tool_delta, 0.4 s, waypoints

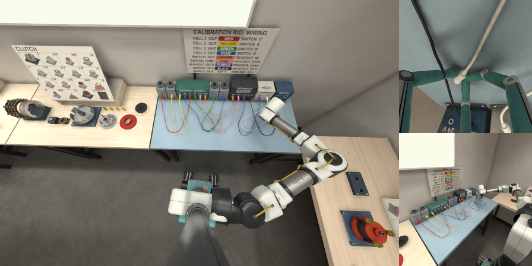R 558 906 512, 44 85 30, -56 0 83, 6, tips 0 -18 197, 2 4 197, -5 3 198. Base. Camera 916, 0 93 36, 100 1 0

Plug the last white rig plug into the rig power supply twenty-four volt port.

R514501486500500500543t500529489i466478478m537478477 B500500500
